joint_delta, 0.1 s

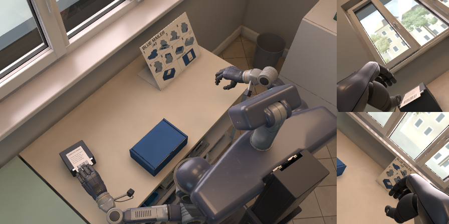R joints 91 48 -76 122 65 -63 -9, 453 -252 222, 32 15 -93, 85 39 36, 25, tips 15 27 124, 21 66 126, 4 67 125, -13 67 122, -28 70 110. L joints 50 0 11 90 98 -58 -95, 455 452 134, 86 4 -50, -50 -2 -87, 28, tips 15 -25 124, 20 -68 125, 4 -69 125, -12 -69 122, -28 -71 109. Torso joints 540. Base. Camera -223 521 1458, 46 -32 -83, -57 -82 1

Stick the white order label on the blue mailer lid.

R500500500500500500500499t500500500i500500500m500500500r500500500l500500500 L494506500396597477370497t500499500i501500500m500501500r500499500l500501500 B500500500
